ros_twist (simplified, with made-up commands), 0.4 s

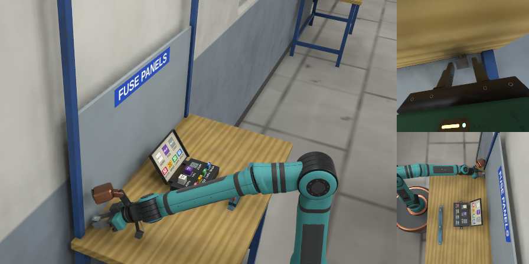R 813 -131 890, 81 -25 -53, 29 96 0, 42. Camera 617 1121 2108, -8 -83 -55, -100 4 9

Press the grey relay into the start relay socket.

twist: {linear: {x: 0.000, y: 0.000, z: 0.000}, angular: {x: 0.00, y: 0.00, z: 0.00}}
gripper: {position: 0.002}
